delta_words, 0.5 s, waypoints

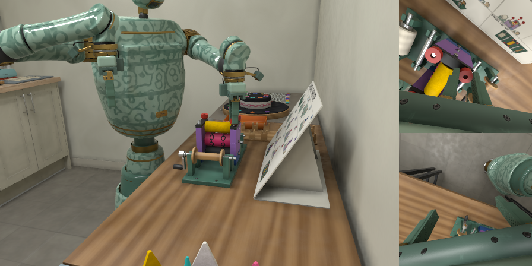R -260 163 868, 0 100 0, -31 0 95, 110. L 103 254 945, -1 100 0, 10 0 -99, 24. Base. Camera 424, -1 30 95, 100 3 0

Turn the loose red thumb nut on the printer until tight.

R right 1 near 1 L right 3 down 1 near 1 cw 64 close 4 B500500500
